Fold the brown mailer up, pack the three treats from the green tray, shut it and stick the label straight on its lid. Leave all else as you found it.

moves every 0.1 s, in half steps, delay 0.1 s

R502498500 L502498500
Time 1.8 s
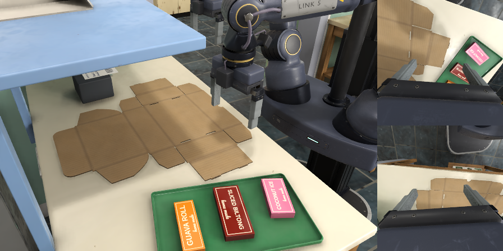C535 R513591506500600500560500420110e579522547 L524599402500600500560500420110e601530411

E511499
E536496
E569492
E593489
E600488
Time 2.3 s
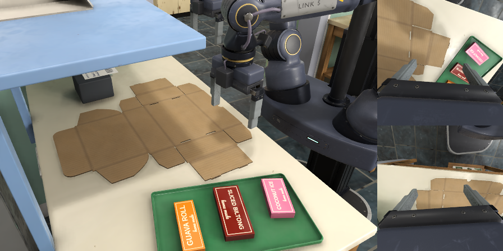C535 R513591506500600500560500420110e579522547 L524599402500600500560500420110e601530411

E584490
hold
hold
hold
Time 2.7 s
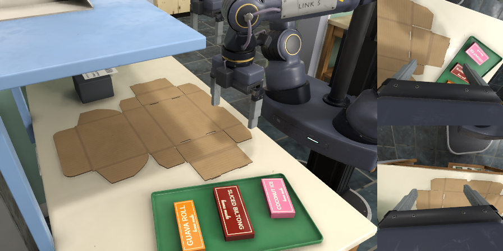C535 R513591506500600500560500420110e579522547 L524599402500600500560500420110e601530411

hold
hold
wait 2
B500499497
B498494485
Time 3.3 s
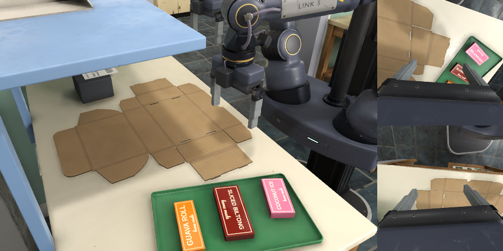C535 R513591506500600500560500420110e579522547 L524599402500600500560500420110e601530411

B496486467
R502500504 B493479450
B492476441
B491476439
